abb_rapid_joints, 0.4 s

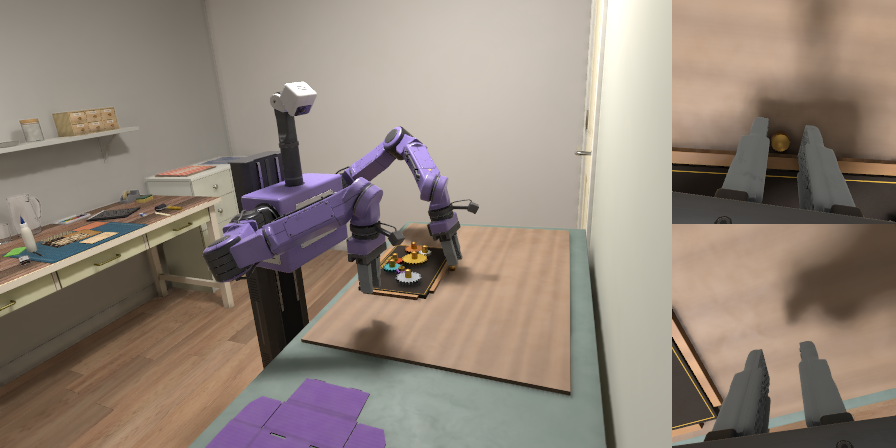R joints 98 58 102 98 -31 -138 -87, 503 -288 900, 0 0 -100, 2 -100 0, 27. L joints 128 9 51 81 -37 -75 -101, 582 36 848, 25 1 -97, 5 -100 0, 26. Torso joints 557. Base. Camera 1012 -1064 1356, -58 76 -31, 81 57 -11
T_ROB_R: MoveAbsJ [98.0,57.9,101.7,97.9,-30.6,-137.7,-87.3], vmax, fine, tool0;
T_ROB_R: g_MoveTo 26.7;
T_ROB_L: MoveAbsJ [128.1,9.4,51.2,81.2,-37.3,-75.0,-100.5], vmax, fine, tool0;
T_ROB_L: g_MoveTo 26.4;
Set_torso [556.9];
Set_base [0.0,0.0,0.0];

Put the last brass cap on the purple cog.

T_ROB_L: MoveAbsJ [127.2,9.2,50.4,82.0,-38.9,-73.0,-100.3], vmax, fine, tool0;
